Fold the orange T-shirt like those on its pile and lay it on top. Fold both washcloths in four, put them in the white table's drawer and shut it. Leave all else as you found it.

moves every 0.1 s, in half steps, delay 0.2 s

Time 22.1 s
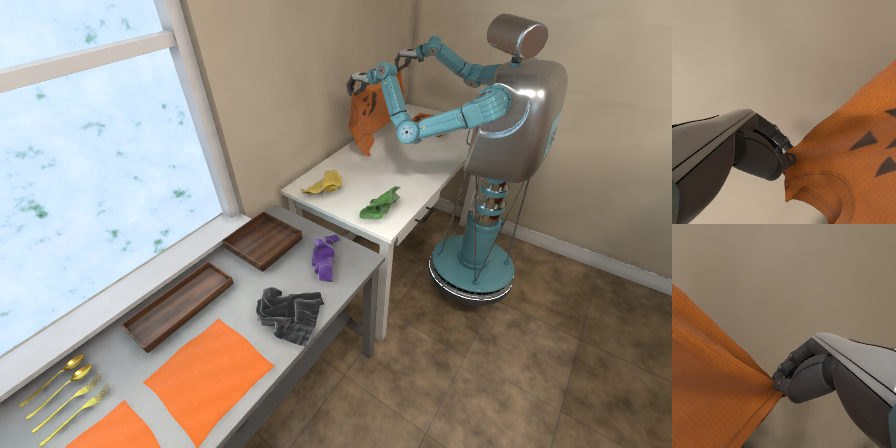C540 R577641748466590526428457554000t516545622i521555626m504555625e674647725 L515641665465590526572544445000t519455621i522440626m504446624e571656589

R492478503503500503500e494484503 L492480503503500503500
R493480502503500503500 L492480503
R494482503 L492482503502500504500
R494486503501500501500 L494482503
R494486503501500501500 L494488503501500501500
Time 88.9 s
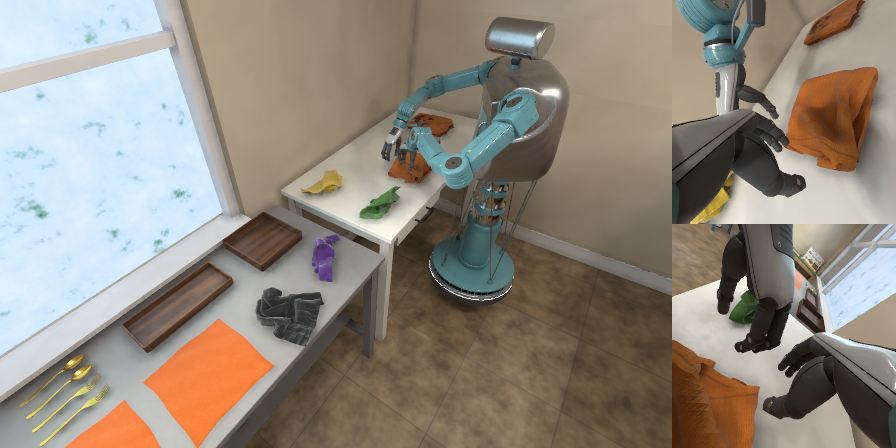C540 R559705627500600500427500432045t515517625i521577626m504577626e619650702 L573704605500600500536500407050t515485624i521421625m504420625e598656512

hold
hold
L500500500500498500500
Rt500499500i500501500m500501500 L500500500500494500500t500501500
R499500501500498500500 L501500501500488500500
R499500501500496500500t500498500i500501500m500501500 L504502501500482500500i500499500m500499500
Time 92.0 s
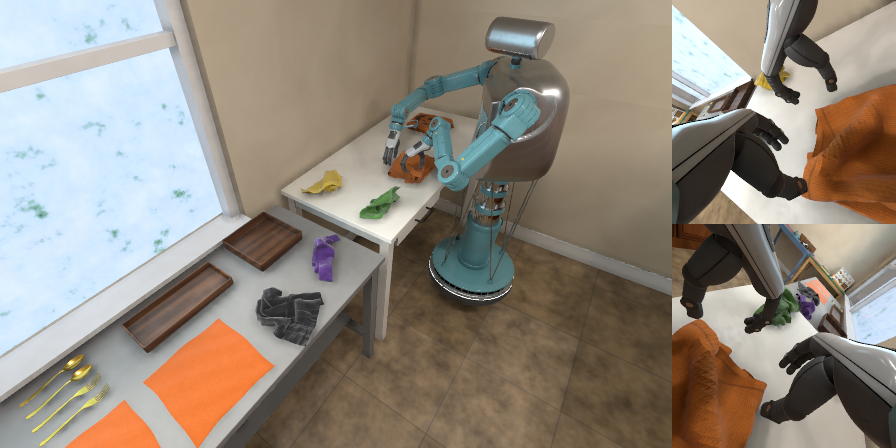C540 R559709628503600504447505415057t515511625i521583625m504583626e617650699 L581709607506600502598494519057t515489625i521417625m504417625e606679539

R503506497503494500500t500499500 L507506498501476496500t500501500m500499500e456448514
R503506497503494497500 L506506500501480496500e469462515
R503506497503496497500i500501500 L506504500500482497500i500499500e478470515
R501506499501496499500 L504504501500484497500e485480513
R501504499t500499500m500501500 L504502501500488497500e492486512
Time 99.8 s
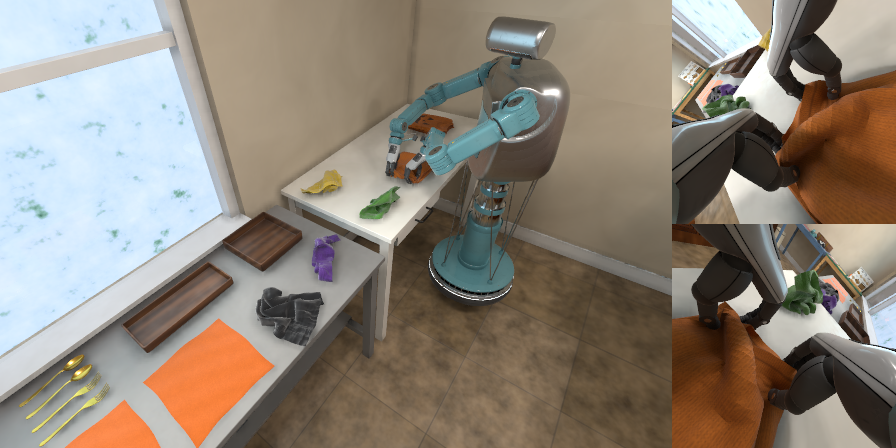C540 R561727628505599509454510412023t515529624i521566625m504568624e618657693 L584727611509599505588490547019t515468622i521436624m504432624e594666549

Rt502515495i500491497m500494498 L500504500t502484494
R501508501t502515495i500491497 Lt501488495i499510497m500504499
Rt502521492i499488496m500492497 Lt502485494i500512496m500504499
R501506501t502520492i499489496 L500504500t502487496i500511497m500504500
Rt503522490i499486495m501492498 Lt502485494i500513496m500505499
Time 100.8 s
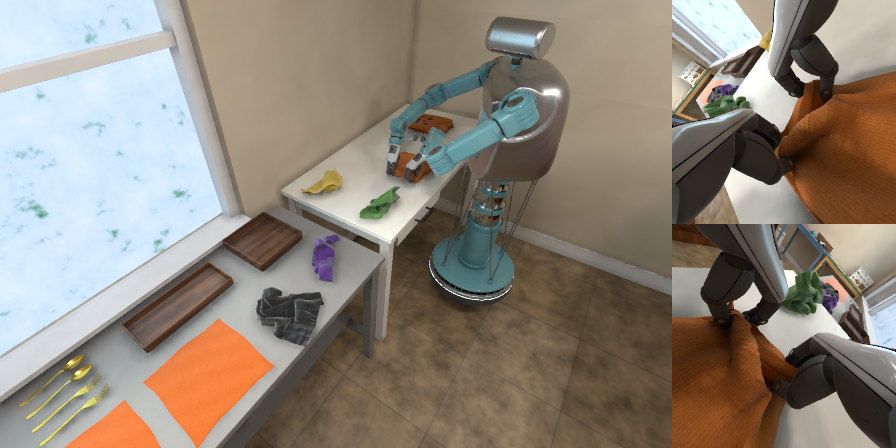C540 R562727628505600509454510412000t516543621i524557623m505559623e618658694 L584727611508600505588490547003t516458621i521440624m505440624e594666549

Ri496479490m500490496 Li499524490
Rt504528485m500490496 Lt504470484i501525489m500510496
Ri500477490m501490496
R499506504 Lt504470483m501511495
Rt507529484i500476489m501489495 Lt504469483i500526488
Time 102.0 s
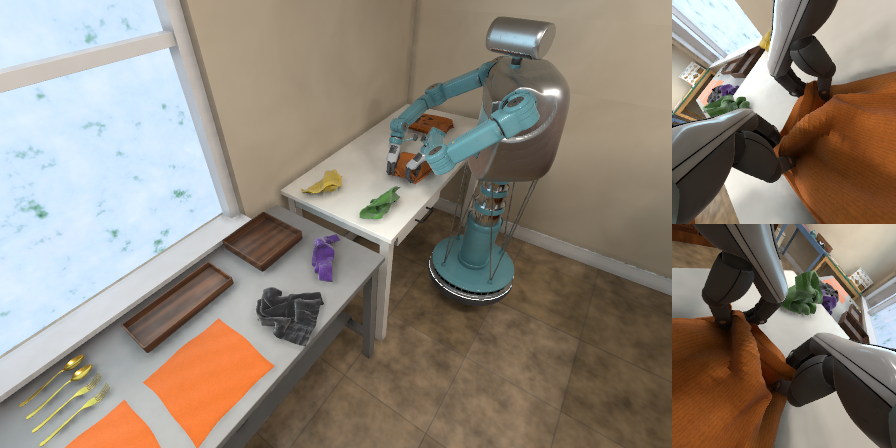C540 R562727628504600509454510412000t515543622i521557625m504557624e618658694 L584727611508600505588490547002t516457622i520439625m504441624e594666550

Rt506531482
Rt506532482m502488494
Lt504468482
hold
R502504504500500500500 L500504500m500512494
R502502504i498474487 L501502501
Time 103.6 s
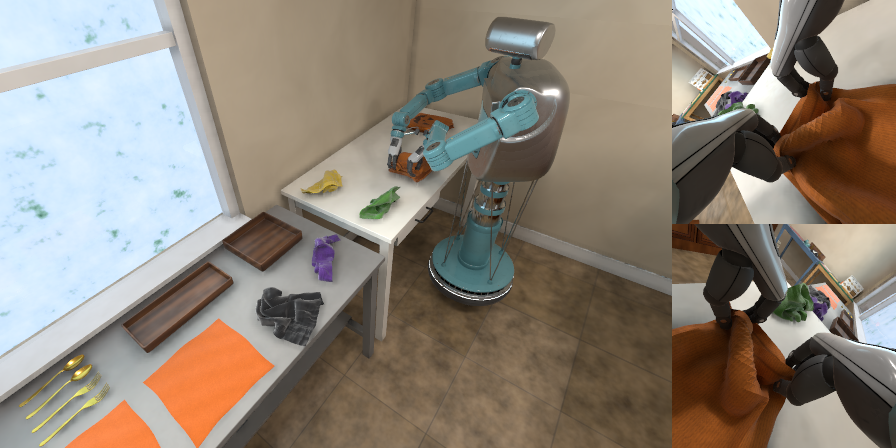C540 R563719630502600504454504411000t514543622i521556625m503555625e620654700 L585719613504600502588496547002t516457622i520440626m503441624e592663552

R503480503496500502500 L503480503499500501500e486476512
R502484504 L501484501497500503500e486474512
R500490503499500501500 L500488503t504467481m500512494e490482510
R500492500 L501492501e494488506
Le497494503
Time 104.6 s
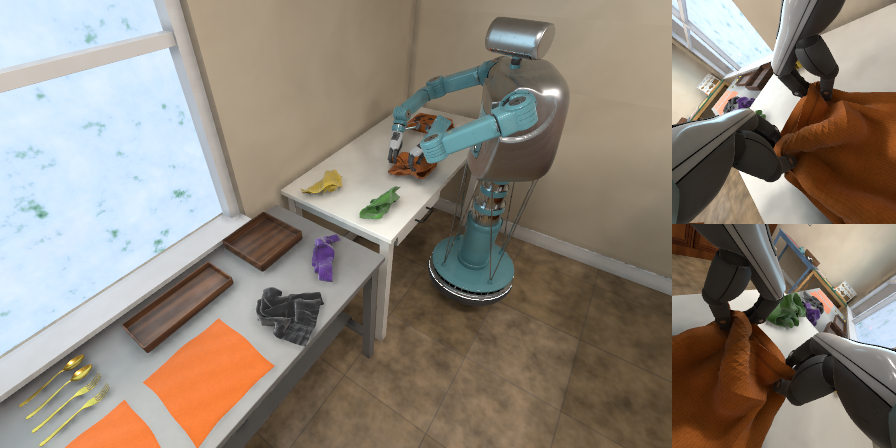C540 R563713631500600500454500411000t514543622i521557625m503555625e621652704 L585713614500600500588500547002t517458622i521440626m504442625e589657556

R500506500 L500498500
R500510500501500499500 L500496500499500501500
R497514500 L500494500497502503500e494486506
R497516500504500498500 L499492501e493482507
R497516500 L497490500499502504500e492482506
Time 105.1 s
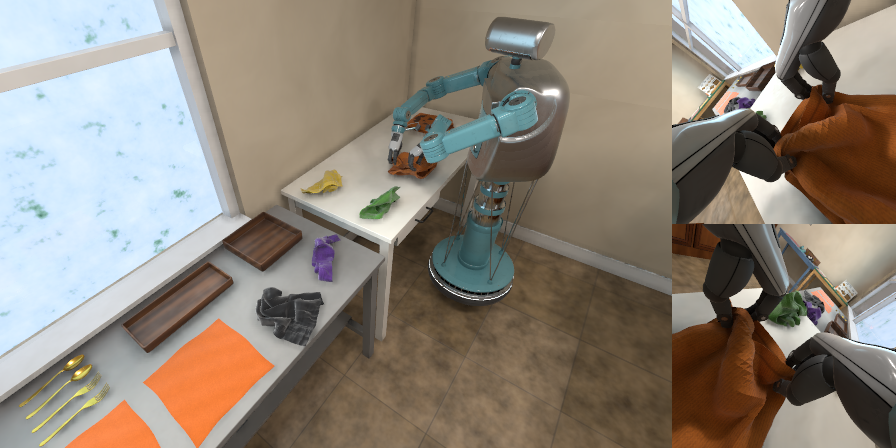C540 R563714631501600501454501411000t514543622i521557625m503555625e621653704 L585712613499600499588501547002t517458622i521440626m504442625e589657556

R497516500504500498500 L499492499499504504500e492484506
R497516500 L497490500499504504500e493484507
R497510500 L497490500497502503500e496484507
R499508499501500499500 L499490501497502503500e496484507
Rt504525488i498479491m502491496 L500492500497502503500e496488507
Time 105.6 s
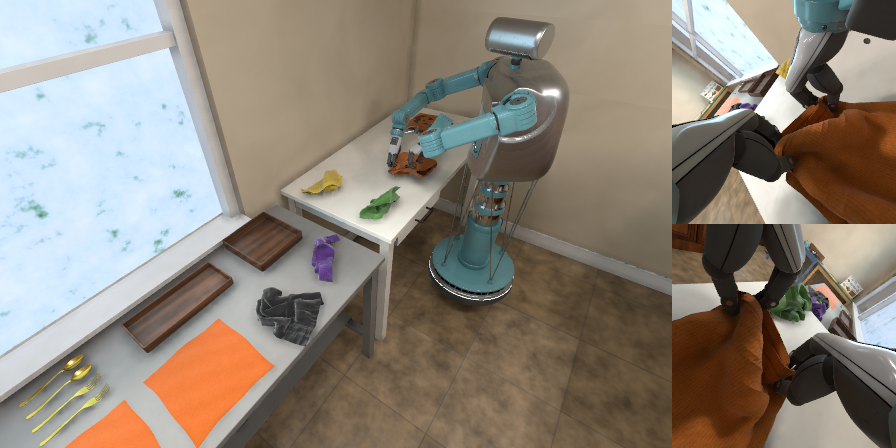C540 R562719631502600504454504411000t514543622i521556625m503555625e620654701 L585710614496600498590505544001t517457622i521440626m504442625e587652558

Rt502507498i499492497m501498499 L500494500499502504500e494490506
Rt501494502i499501500m501502500 L499494501e496492504
Rt500492502i498502500m500503500 Le499494501
Rt500487502i499506500m500507500
Rt500492501i500503500m500504500
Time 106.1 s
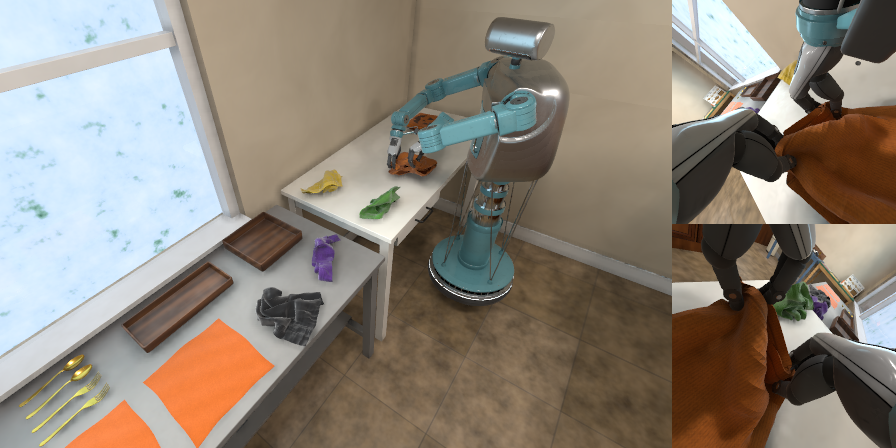C540 R562719631503600504454505411003t515540624i521558626m504557625e620654700 L584708614493600497590508543001t517457622i521440626m504442625e586649560

R499502499t500493500i500506500m500506500
R497500497503500500500t500500499i500501500m500501500
R497500497504500498500t500495499i500506500m500506500
R497500494t500499500i500502500m500502500
R497500494501500499500t500493500i500507500m500507500
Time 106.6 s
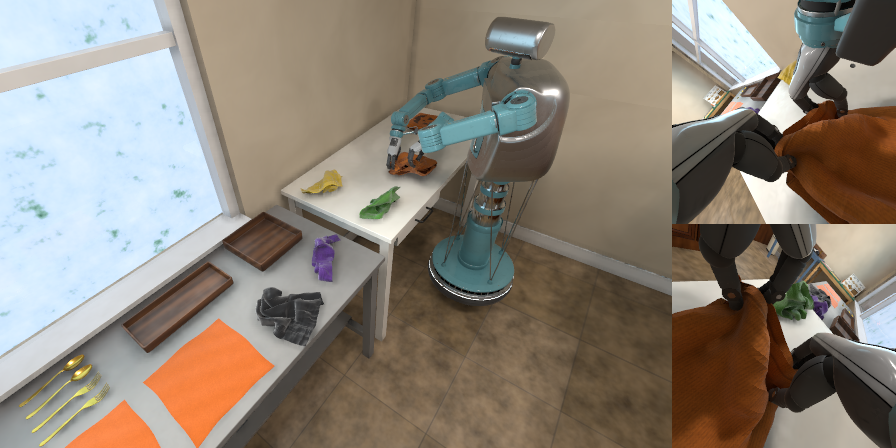C540 R562719631503600506454506411018t515530624i521563625m504564625e619654700 L584708614493600497590508543001t517457622i521440626m504442625e586649560

R496500496504500498500t500498500i500502500m500502500
R496500496504500498500t500493500i500507500m500507500
R497500494t500498500i500502500m500502500
R496500493503500497500t500493500i500507500m500506500
R494500492t500498500i500502500m500501500
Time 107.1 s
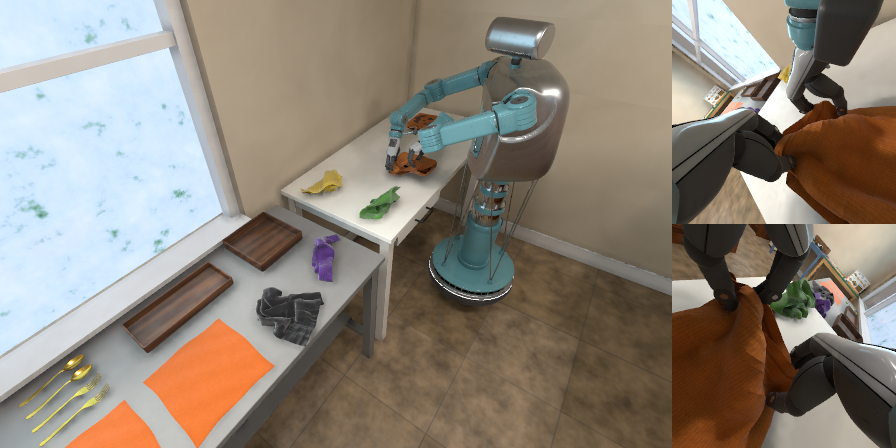C540 R561719629504600508454509412033t515523624i521571626m504571625e618653697 L584708614493600497590508543001t517457622i521440626m504442625e586649560

R493500490504500498500t500493500i500507500m500506500
R493500487504500498500t500498500i500501500m500502500
R493500487504500498500t500493500i500506500m500507500
R494498489t500498500i500501500m500502500
R494498492503500500500t501493500i500507500m500506500
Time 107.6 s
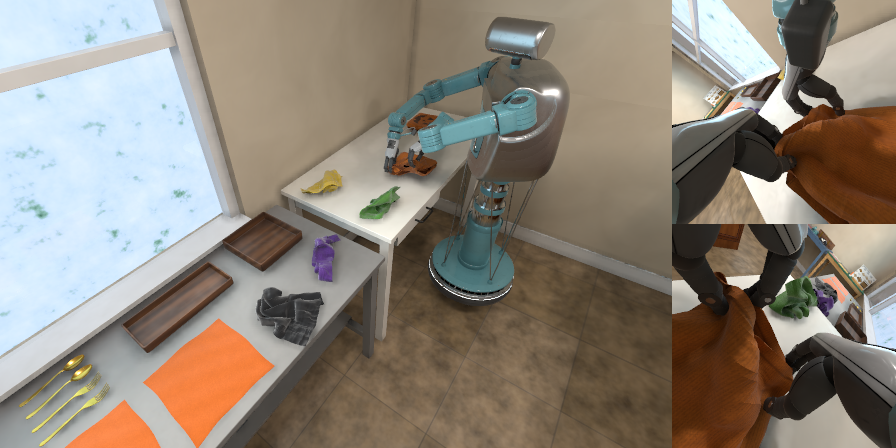C540 R559720627506599511454513412045t515517624i521577626m504577625e615653693 L584708614493600497590508543001t517457622i521440626m504442625e586649560

R496500496t501490500i500510500m500510500
R497500497501500499500
Rt500494500
R500500500
hold
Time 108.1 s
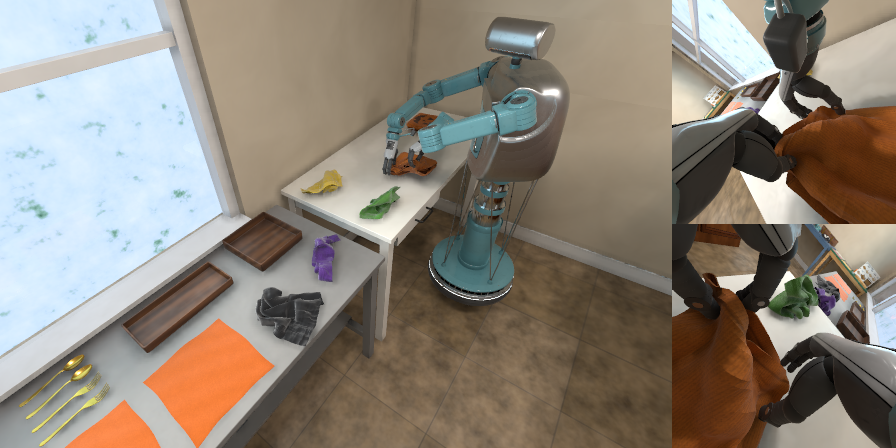C540 R558719625507599513455515412067t515506624i521588626m504588625e614652690 L584708614493600497590508543001t517457622i521440626m504442625e586649560

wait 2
R501502499503500500500 L499498499499502501500
R503502497506498497500 L499496499
R501502496507498496500 L500494500
R503504494510498496500 L499494499499502501500
R504506493513498495500 L499494499
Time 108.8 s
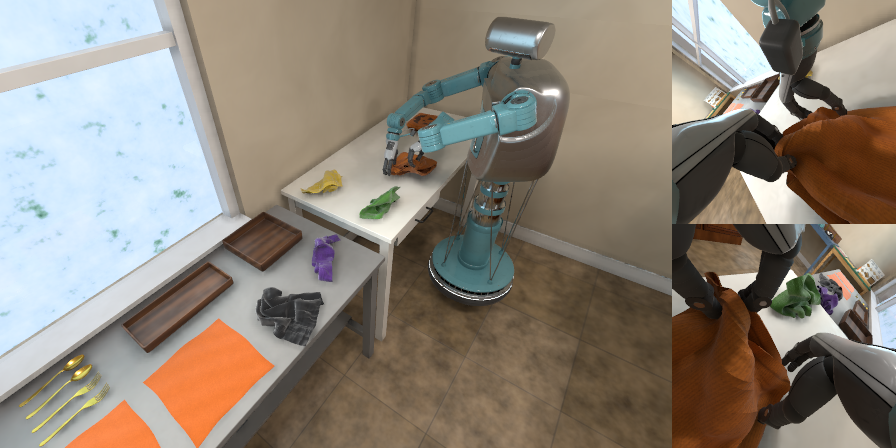C540 R559720625508598516455518412070t515504624i521589626m504589625e613652689 L584707613492600496590509542001t517457622i521440626m504442625e586648560

R506506494513498495500 L499492499500504503500e496488502
R504506493511498494500 L499492499e496486502
R504506493513498493500 L497494500499502501500e496488502
R505506491514498494500 L497494500499502501500
R505508491514498494500 L500494500
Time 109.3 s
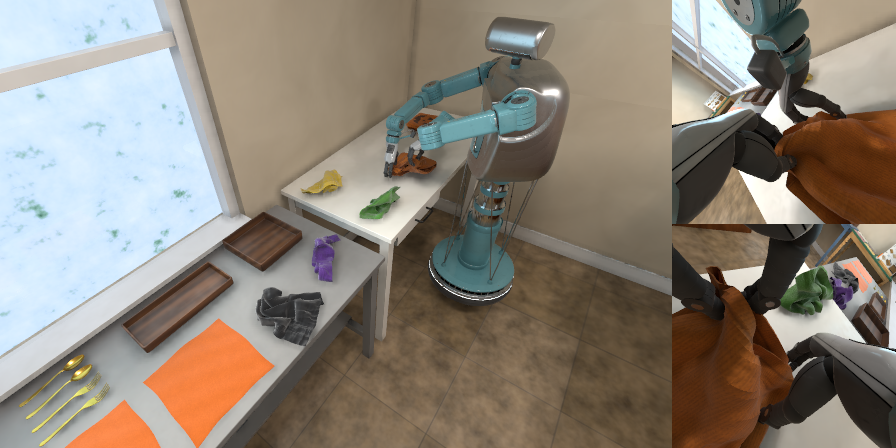C540 R560721624513596526458529414070t515504624i521589626m504589625e611651683 L584706613490599496591510540001t517457622i521440626m504442625e585646560

R504506493511498494500 L500494500499502501500
R504506496510498496500 L500496500
R503506497508498497500 L500498500
R503504497506498497500
R501504499504498498500t500502500i500499500m500498500 L499498499
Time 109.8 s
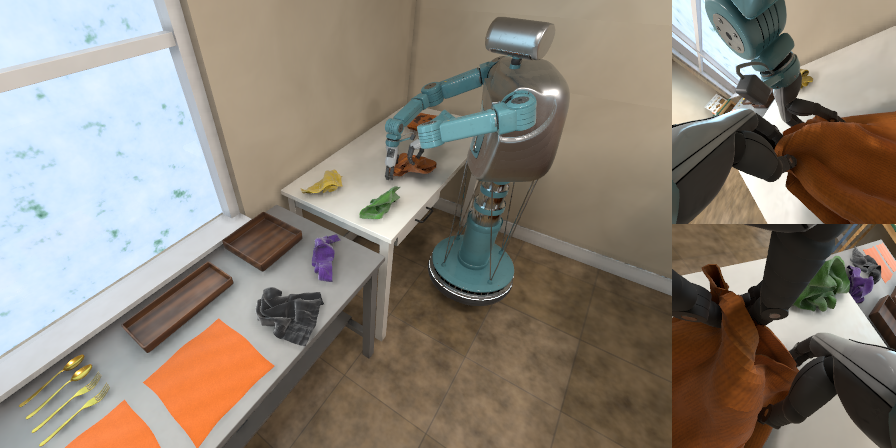C540 R561723623517591537461541417070t515504624i521589626m504589625e609650675 L583704613489599495592512538001t517457622i521440626m504442625e584645560

Rt500506500i500498500
R500502500t500503500i500499500
R501502501t500505500i500497500m500498500
R503504503t500513500i500491500m500495500
R503504506t500501500i500497500m500497500
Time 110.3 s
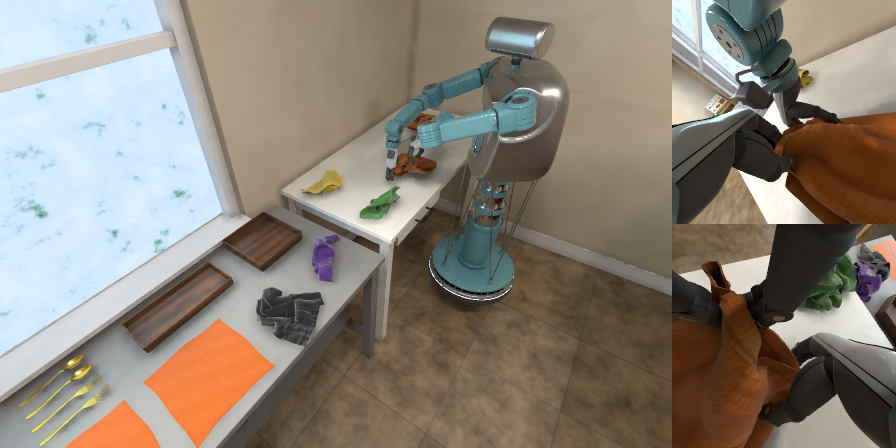C540 R562724622518590539463543418064t515508624i521587626m504588625e609650672 L583704613489599495592512538001t517457622i521440626m504442625e584645560

R503502506t500508500i500495500m500496500
R504502507t500496500i500501500m500498500
R504502507t500499500i500498500m500497500
R504502507
R504502507t500501500i500497500m500497500
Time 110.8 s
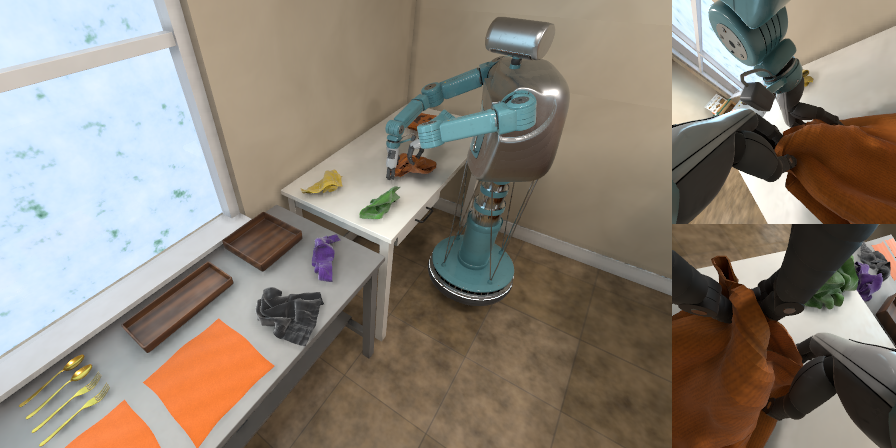C540 R563724624517590539463543418052t515515625i521581626m504582625e609650674 L583704613489599495592512538001t517457622i521440626m504442625e584645560

R504502507t500505500i500497500
R504502507t501517498i500490499m500494499
R504502507t502530493i500481496m500490498
R504502507t503532490i499478495m500487497
R504502507t501518494i500486497m500490498
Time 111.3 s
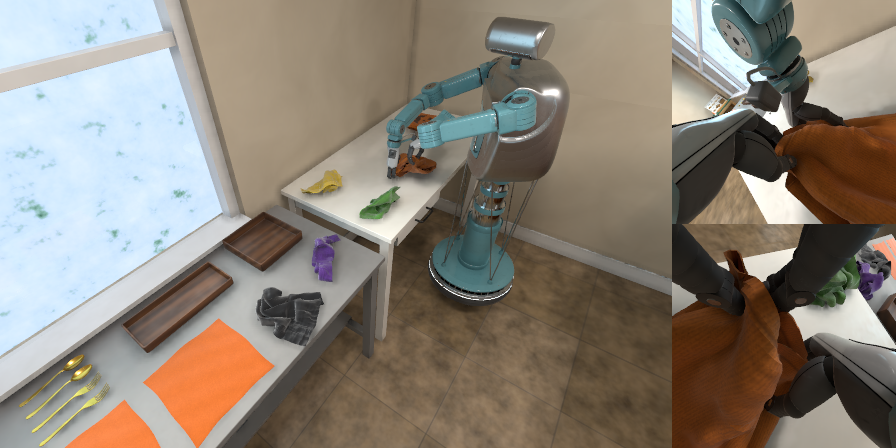C540 R564725626517590539463543418036t516524624i521573625m504577625e610651676 L583704613489599495592512538001t517457622i521440626m504442625e584645560

R503502506t500504499i500495499
R503502506t499497502i500500501m500499501
Rt499487504i500507502m500504502
Rt498481504i500511502m500507502
R501500501t499482503i500511501
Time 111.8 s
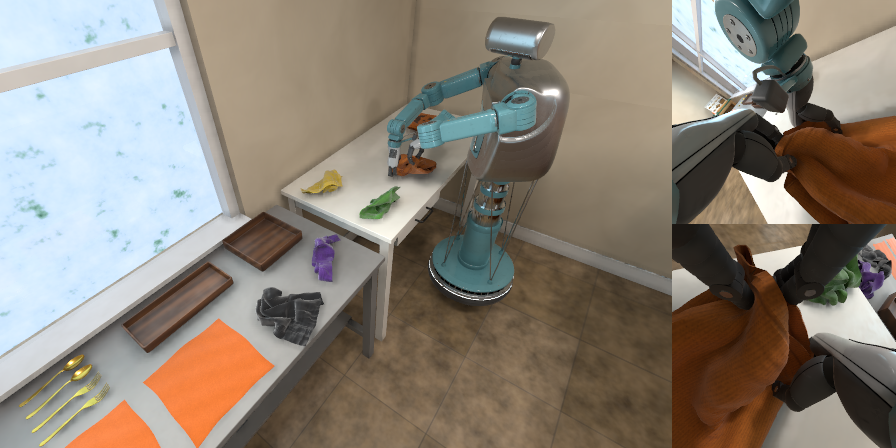C540 R565725627517590539463543418010t517540620i521562624m504566623e610651679 L583704613489599495592512538001t517457622i521440626m504442625e584645560

Rt499491502i500504501m500502501
hold
Rt500501500
hold
hold
hold
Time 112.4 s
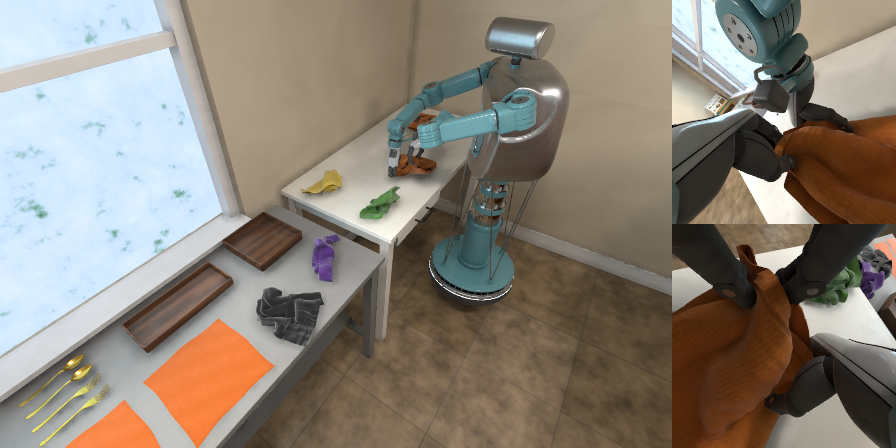C540 R565725628518590539463543418034t515523624i521571626m504572625e610651679 L583704613489599495592512538001t517457622i521440626m504442625e584645560

R501500501i500498500
R502502504t500506499i500494499m500497499
R503502506t501516496i500488497m500494498
R504502507t503527492i500482495m500490497
R506502508t503530488i499480493m501489497e499494510
R506504508t502521492m501491498
R504504510t501515494i499489496
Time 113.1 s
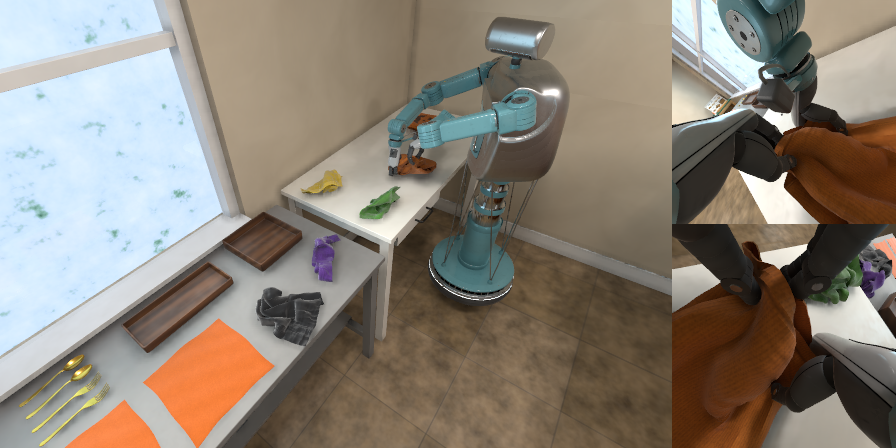C540 R566726629518590539463543418007t516539620i521558623m504564623e611651680 L583704613489599495592512538001t517457622i521440626m504442625e584645560

R504502507t501513495i500489497
R503502506t501511496i500490497m500497500
R503502506
R503504506t500510497i500491498m500497500
R503504506t501513496i500489497m500496499
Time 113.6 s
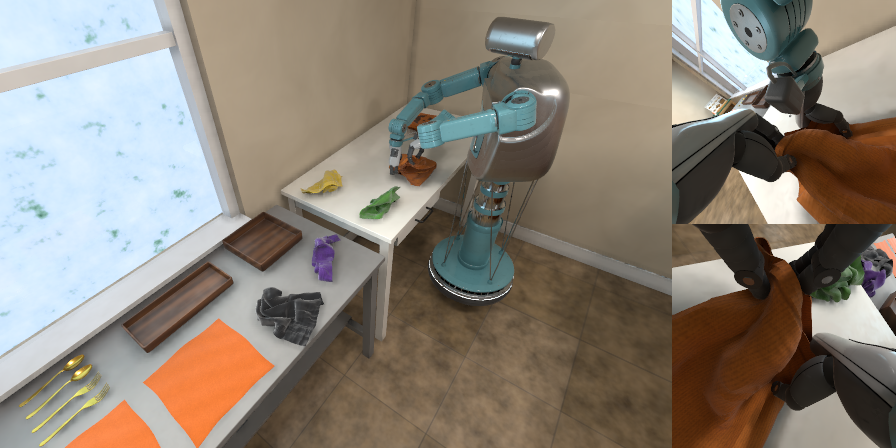C540 R567726631517590539463543418004t517540621i520559624m505560623e611651683 L583704613489599495592512538001t517457622i522440626m504442625e584645560

R503502506t501518493i500486495m500494498
R504502504t502522490i500483493m500492497
R503502503t502524489i499481492m500492497
R503502503t503527486i499479490m500490496
R502502504t503531484i499476489m500489496
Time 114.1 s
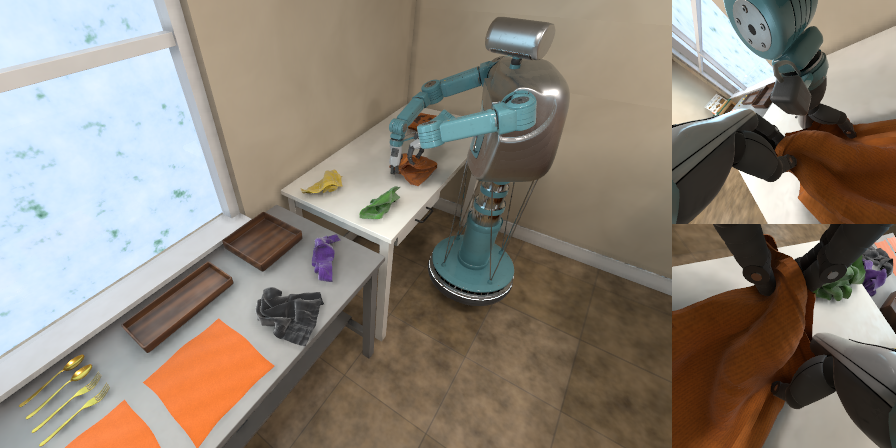C540 R568726632517590539463543418003t517540622i521558624m505558624e611651684 L583704613489599495592512538001t517457622i522440626m504442625e584645560

Rt504531483
Rt504532482i501475488m501489495
R501502501i498475488m501488494
Rt503533482i498474488
hold
hold
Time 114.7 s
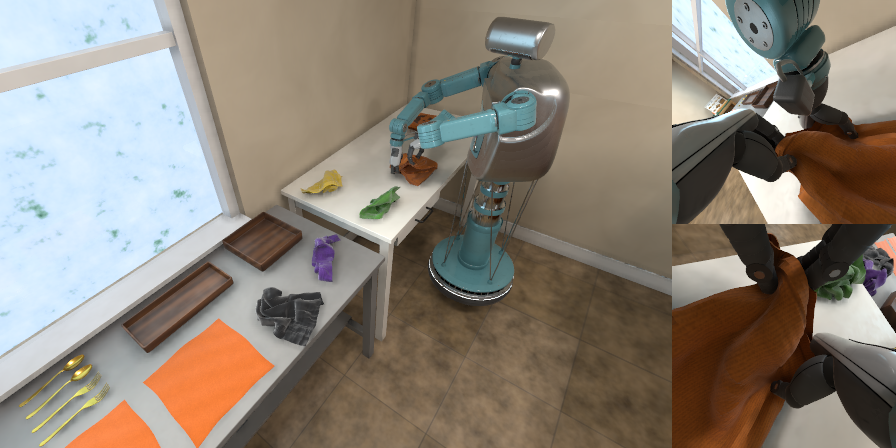C540 R568726632517590539463543418003t517540622i522558625m504557624e612651685 L583704613489599495592512538001t517457622i522440626m504442625e584645560

Rt504534481i499473487m501487494
hold
hold
Rt503535481
hold
hold
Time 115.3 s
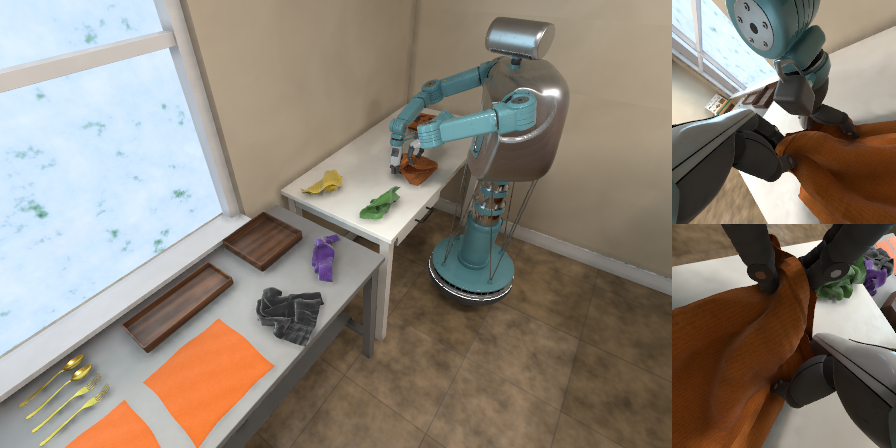C540 R568726632518590539463543418003t517539623i521557626m506557625e612651685 L583704613489599495592512538001t517457622i522440626m504442625e584645560

hold
R500498500497500500500i498473486
R499492501496500502500
R499488501494498503500
R499482501492498503500
R497480500490496504500
R496478502490496504500
R497474500489496503500
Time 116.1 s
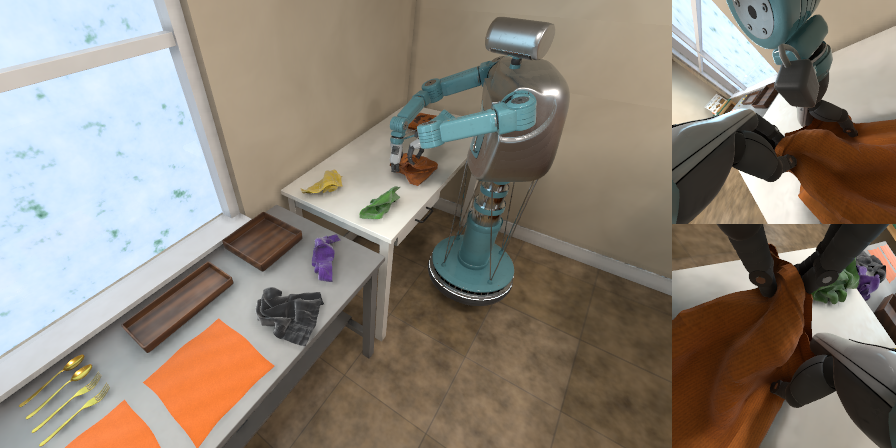C540 R568724632516592536463539416002t517539623i521557625m506557625e612650688 L583704613489599495592512538001t517457622i522440626m504442625e584645560

R496472502487496505500
R496474502487496505500
R497474503487498505500
R497472500487496505500
R497472500487496505500
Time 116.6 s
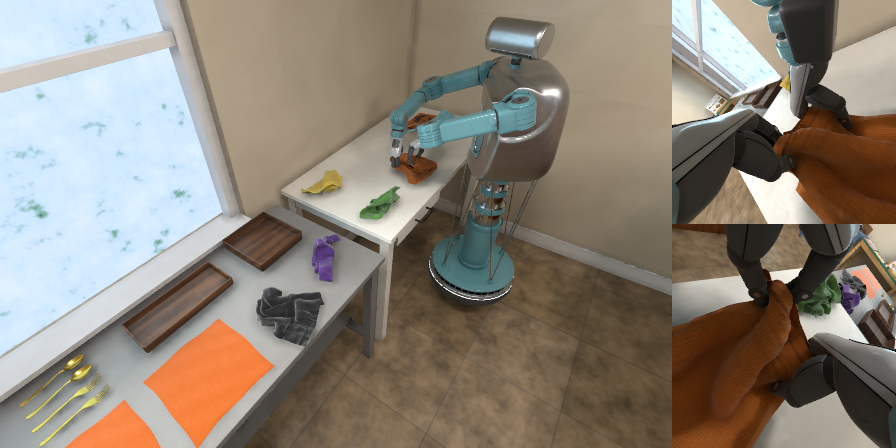C540 R566718632511596526465528411002t517540623i521557626m506557625e614649694 L583704613489599495592512538001t517457622i522440626m504442625e584645560

R496474502487496505500
R497478503487498505500
R499480501489498503500
R500482500492496503500
R497486500494498503500
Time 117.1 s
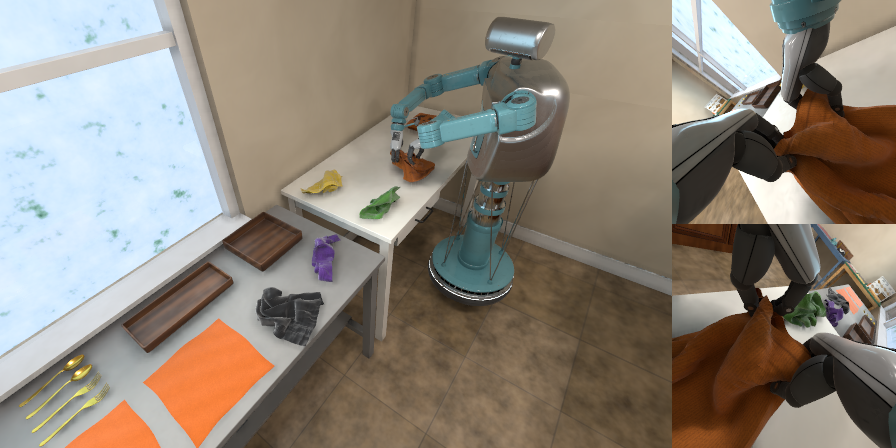C540 R565711632505599515466516407002t517540623i521557626m506557625e617648700 L583704613489599495592512538001t517457622i522440626m504442625e584645560

R499490501496500502500
R500494500497498500500
R500498500497498500500
hold
hold
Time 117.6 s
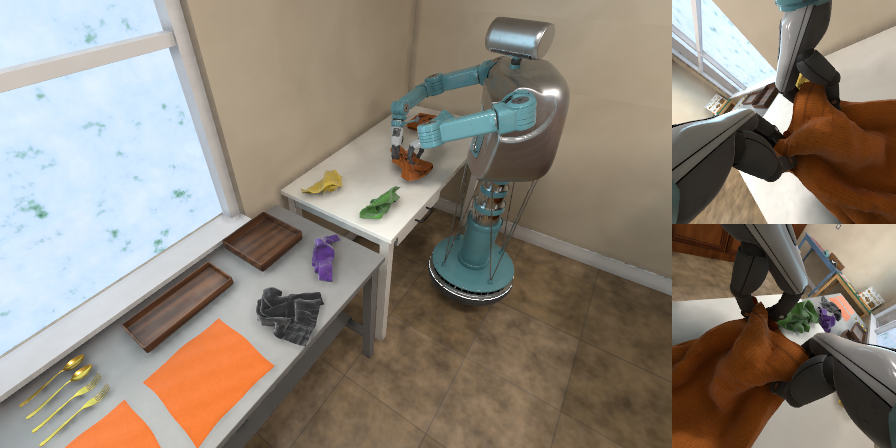C540 R565707632503599510468510406002t517540623i521557626m506557625e618648702 L583704613489599495592512538001t517457622i522440626m504442625e584645560

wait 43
R500498500 L500504500500502500500
L501510501501502499500
R499496499 L503516500503502497500
R499494499 L503520500503502494500
R499492499 L503526500503502494500
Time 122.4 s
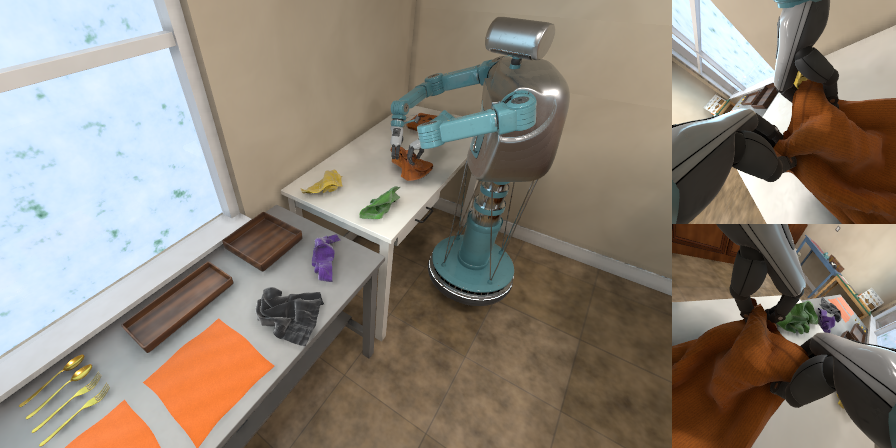C540 R565707632503600509468510406002t517540623i521557626m506557625e618648702 L583705613490599495592511538001t517457622i521440626m504442625e584645560

R499492499e496488502 L503530500503504494500
R499492499 L503530500503504491500e501506493
R499492499 L503528500503504491500e501504493
R500494497 L503526500503502494500
R500494497 L503524500503502494500m501512494
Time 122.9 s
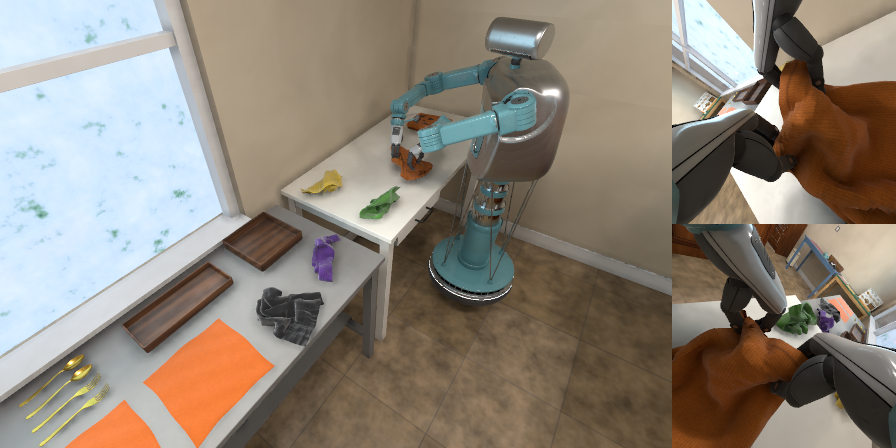C540 R565705632503600509468510406002t517540623i521557626m506557625e617646702 L584712613495600498593505535001t517457622i521440626m504442625e585648558

R500496500 L503518500
R499496501 L500510500503502497500t503470483i498526488
L501506501t501476488i498522491m500509496
Lt501478490i498520492m500508496
Lt501484493i500516494m500506497
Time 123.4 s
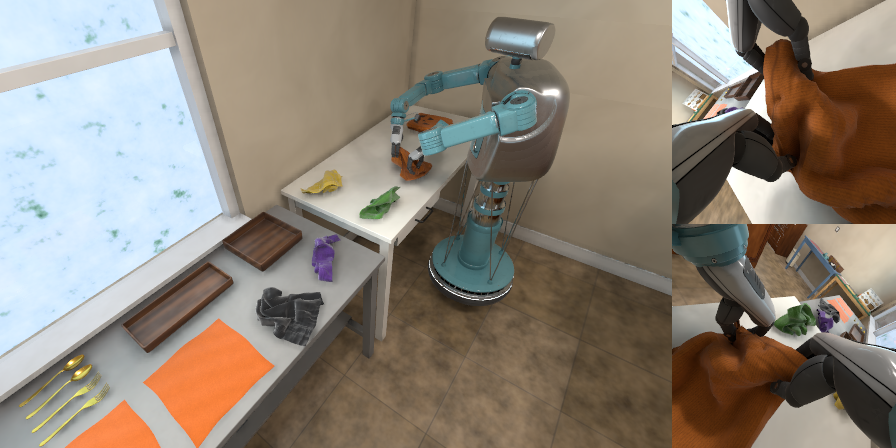C540 R565704632503600509468510406002t517540623i521557626m506557625e617646702 L585717613500600500594500534001t518457622i521440626m505442625e586650556

Lt500498499i502507498m500501499
L499500499t499508502i502500500m500497501
Lt498510502i502499500m500497501
Lt498509502m500497501
hold
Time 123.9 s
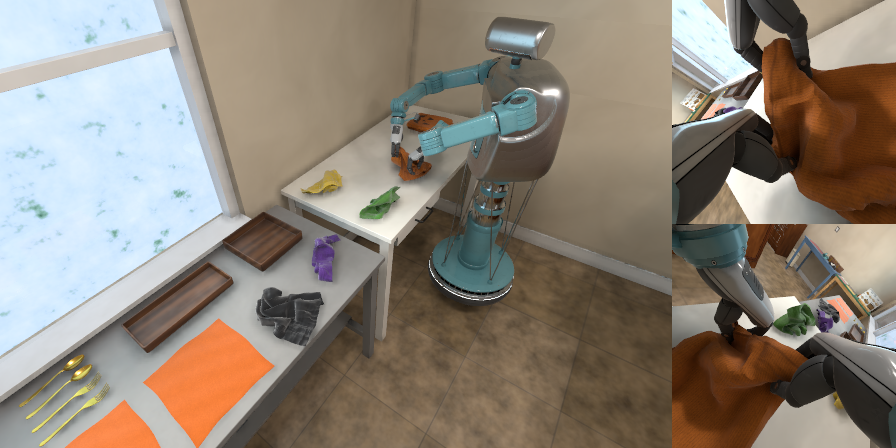C540 R565704632503600509468510406002t517540623i521557626m506557625e617646702 L585718613500600500594500533005t516461623i520440626m504441625e586650556

Lt500501500
Lt500500499i500499500m500499500
L497500500t500501499i499497499m500498499
L496500499t500501500i499499500
L496500499499500499500t500504500i500496500m500496500
L494500497
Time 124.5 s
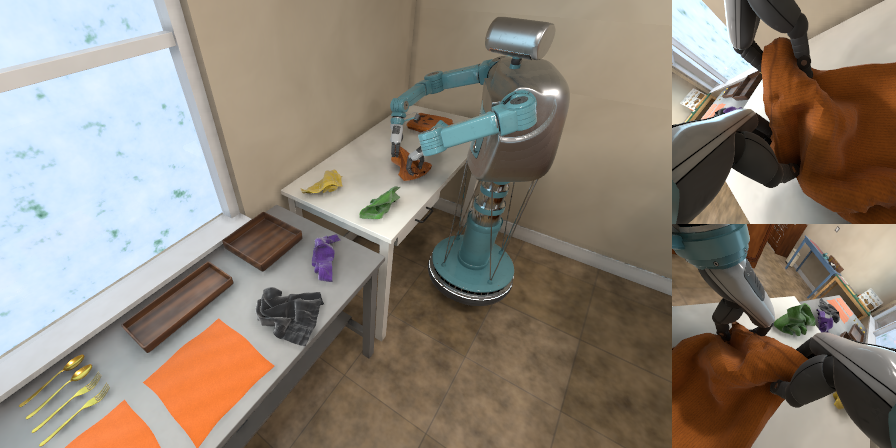C540 R565704632503600509468510406002t517540623i521557626m506557625e617646702 L585718613500600500594500533017t515469624i521437625m504437625e586650556

L493500499t500506500i500494500m500494500
L493500499t500502500i500498500m500498500
L491500497501500499500t500506500i500494500m500494500
L491500497t500502500i500498500m500498500
L491500497t500507500i500494500m500494500
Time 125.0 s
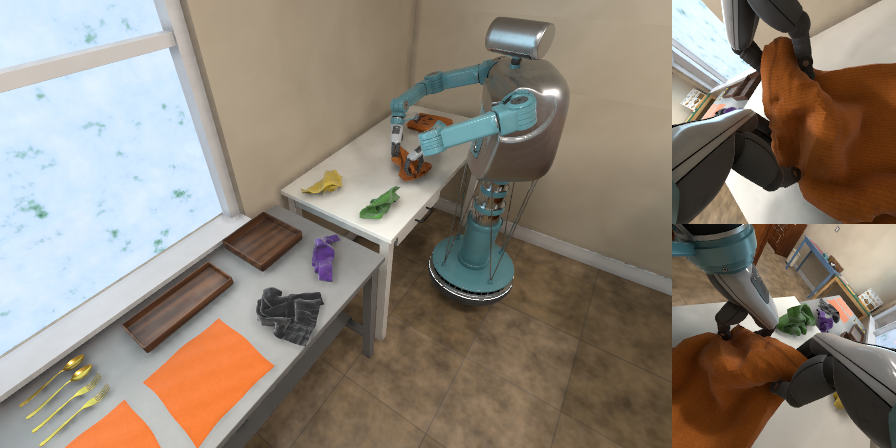C540 R565704632503600509468510406002t517540623i521557626m506557625e617646702 L583718613501600500594499533027t515474624i521432626m504432625e585649555

L491500497501500499500t500502500i500498500m500499500
L491500497t501507500i500494500m500494500
L490500496500500497500t501502500i500498500m500498500
L490500496t500507500i500494500m500493500
L491500497501500499500t500502500i500499500m500498500
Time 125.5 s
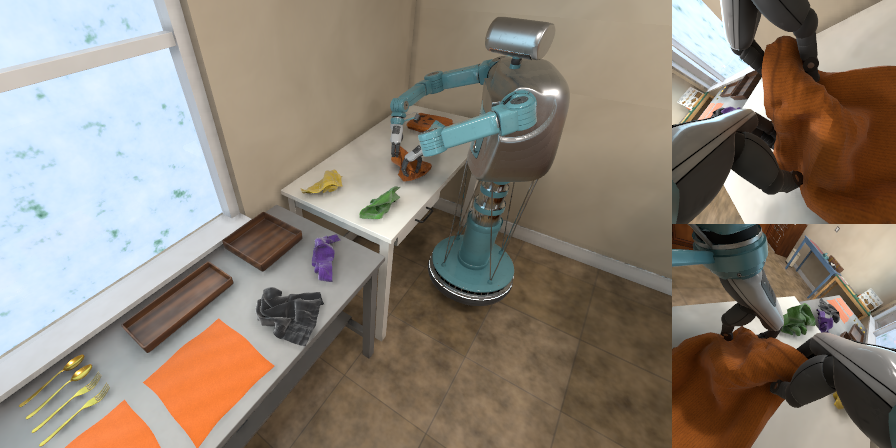C540 R565704632503600509468510406002t517540623i521557626m506557625e617646702 L581718612502600501594497533041t515481624i521425626m504425625e585649553

L491500497501500499500t500507500i500494500m500494500
L491500497500500497500t500502500i500498500m500499500
L493502499500500497500t500507500i500493500m500494500
L494502500501500499500t500502500i500498500m500498500
L496500499503500497500t500506500i500494500m500493500
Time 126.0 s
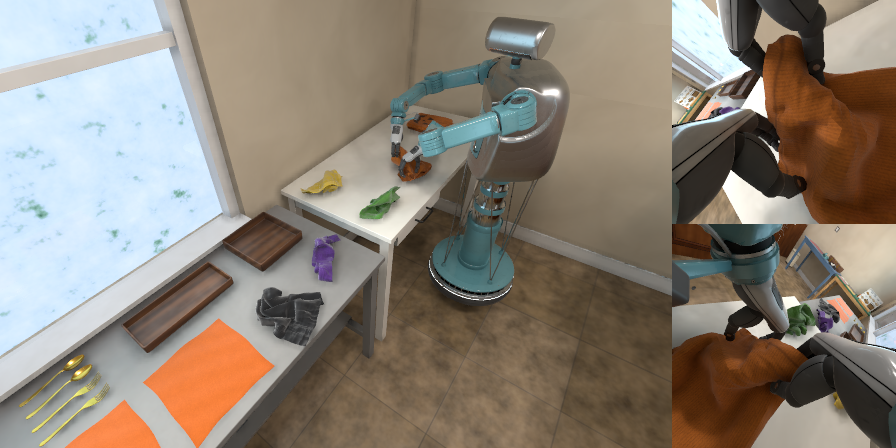C540 R565704632503600509468510406002t517540623i521557626m506557625e617646702 L579718611505600501594495533052t515487624i521420626m504419625e585648551

L496500499t500502500i500498500m500498500
L496502499500500497500t500507500i500493500m500493500
L499502499500500497500t500506500i500494500m500494500
L499504499501500496500
L500506500503500494500
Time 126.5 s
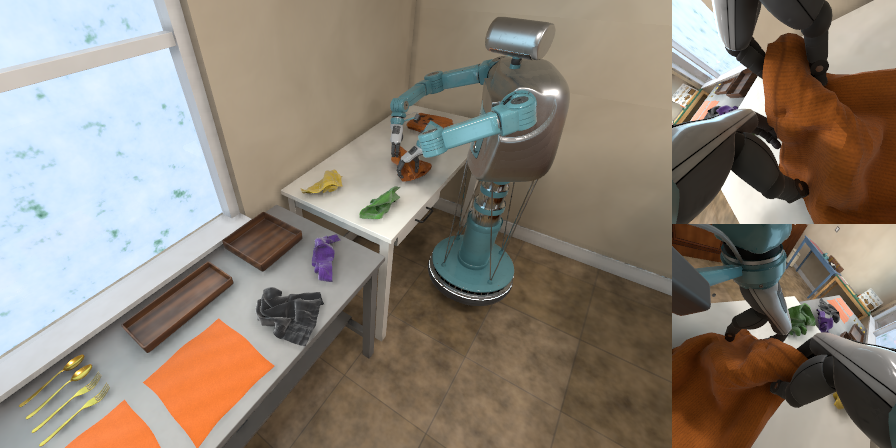C540 R565704632503600509468510406002t517540623i521557626m506557625e617646702 L577718611507600502594493533067t515494625i521412626m504412625e585648550

L500510500503500491500
L500514500504500490500e500498492
L497516500505500489500
L497516500505500489500
L500516500504500490500
